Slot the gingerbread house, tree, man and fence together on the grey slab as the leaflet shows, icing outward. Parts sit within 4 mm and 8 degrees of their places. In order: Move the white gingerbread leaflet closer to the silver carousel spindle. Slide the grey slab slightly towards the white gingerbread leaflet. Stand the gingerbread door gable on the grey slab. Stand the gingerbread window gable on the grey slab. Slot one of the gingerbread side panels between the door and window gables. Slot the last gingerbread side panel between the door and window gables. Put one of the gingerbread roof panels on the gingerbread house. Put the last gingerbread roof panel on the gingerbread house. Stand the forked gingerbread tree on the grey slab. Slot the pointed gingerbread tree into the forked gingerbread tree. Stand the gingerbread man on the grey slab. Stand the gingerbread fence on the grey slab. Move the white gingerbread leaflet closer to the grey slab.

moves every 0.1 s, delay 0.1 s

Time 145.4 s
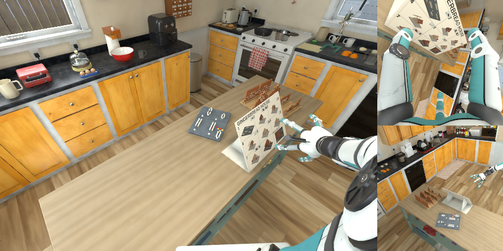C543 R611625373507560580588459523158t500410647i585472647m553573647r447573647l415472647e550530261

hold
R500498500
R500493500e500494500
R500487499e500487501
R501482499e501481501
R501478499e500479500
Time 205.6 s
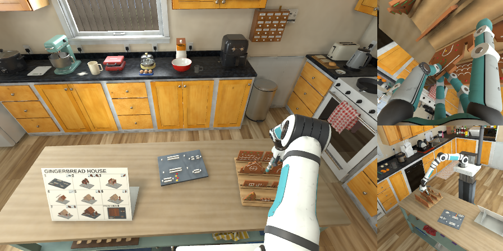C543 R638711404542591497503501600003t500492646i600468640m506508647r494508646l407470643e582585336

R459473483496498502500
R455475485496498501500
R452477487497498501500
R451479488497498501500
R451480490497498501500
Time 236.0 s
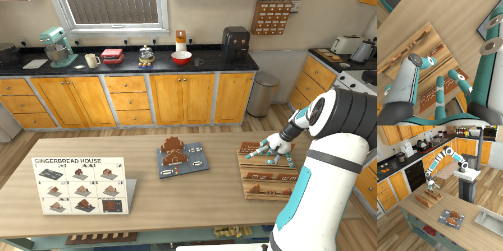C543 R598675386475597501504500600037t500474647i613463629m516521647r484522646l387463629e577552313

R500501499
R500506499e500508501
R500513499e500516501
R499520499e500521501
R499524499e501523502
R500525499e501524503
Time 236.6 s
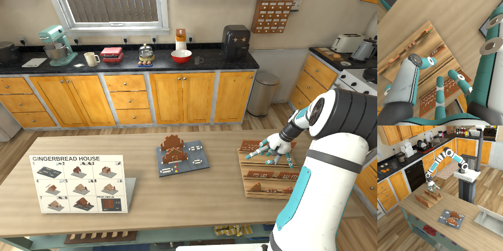C543 R598676386475597501504500600037t500474647i613463629m516521647r484522646l387463629e577552314

R500522499e501522501
R500520499e500521501
R500519499e500520500
R500518499e500520500
R500519499e500521500
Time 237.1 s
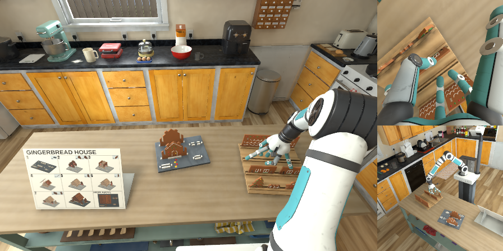C543 R598678386475597501503500600037t500474647i613463629m516521647r484522646l387463629e577553314

R500520499e500522501
R500519499e500521500
R500514499e499519498
R500507499e499513498
hold
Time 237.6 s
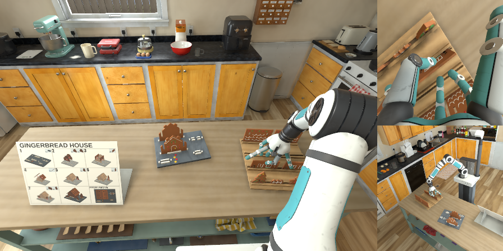C543 R598676386475597501503500600037t500474647i613463629m516521647r484522646l387463629e577553314

hold
hold
hold
hold
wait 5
R499500501500501500500t500504500m498497500r501498501
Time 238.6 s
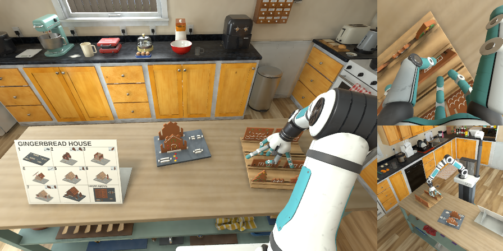C543 R598675386475597501503500600037t500474647i613463629m516521647r484522646l387463629e577552313

R499502502t500506500m497496500r502497501
R499505501t500506500m497496500r503496500
R499507500t500506500m497496500r504495500
R500509499t500506500m497496500r504495500
R500510499t500506500m497495500r503495500
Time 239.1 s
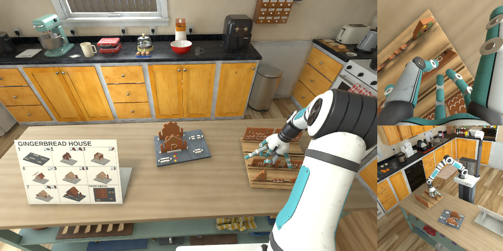C543 R597678387475597501504500600024t500482647i613463629m512517647r488517647l387463629e577553315

R500510499t500506499m496495499r504495499
R500507499t500506499m496495499r504495499
R500504499t500505500m496496500r504495500
Rt500504500m497496500r503496500
Rt500499500m498497500r500499500
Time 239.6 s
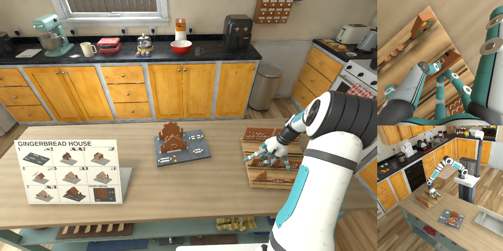C543 R598683387475597501504500600008t500490647i613463629m507511647r493511647l387463629e578556317

R500500499t500510493i497501502m495492494r506492494l501501501
Rt500521485i494502505m489485487r511485487l504501504
R500499499t500527479i494502505m486481482r515480482l507502506
Ri494502505m487482484r514481484
R500499499t500525481i494502505l506502505
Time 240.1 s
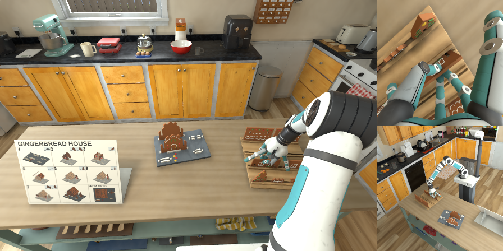C543 R598683387475597501504500600004t500492645i607465634m506508645r494509646l392465634e578556317

R500500499i494502505r513481484l506502505
Ri494502504l506502505
Ri494502504
Ri493502504
R499498499i493502504
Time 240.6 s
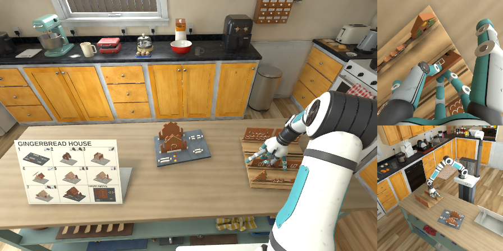C543 R598683387475597501504500600004t500492645i598468640m506508645r494509646l400467640e578556317

R499491499i493502504
R499482499
R495473501i496501502
R488468503500501500500
R478464506500503500500
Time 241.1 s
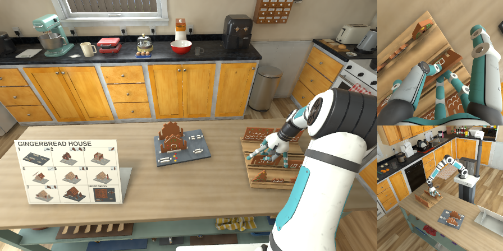C543 R596674387476597502505499600004t500492645i590470645m506508645r494509646l400467640e576553314

R469463508500506500500
R463465510500508500500
R460468511499510500500
R459471511500512500500
R457472512500514501500
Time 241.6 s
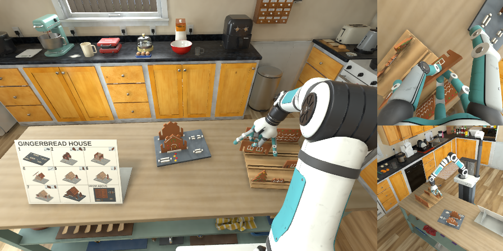C543 R577656393477597505519500598003t500492645i590471645m506508645r494509646l400467640e566544307

R456474512500514501500
R456476512500514500500
R455477513500515500500
R454478513501515501500
R454480513501514501500
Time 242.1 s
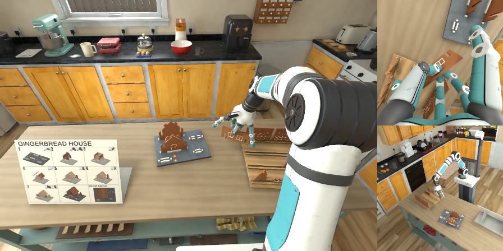C543 R552643400479597511546500589003t500492645i590471645m506509645r494509646l400467640e556540301

R454482513500514501500
R453483513500515501500m488481484r512481484
R452485513500515500500
R452486513500514500500
R452488513500514501500
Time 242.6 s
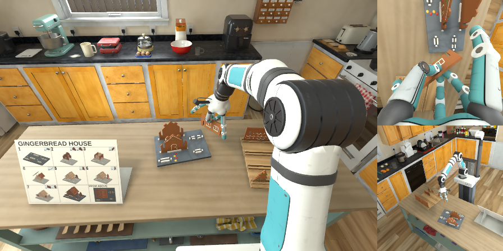C543 R526634408483597516568500573003t500492645i590471645m506508645r494508646l400467640e548540301

R451490514501515501500
R451491514501515501500
R451495513500514500500
R451498514500514500500
R451503514501515501500
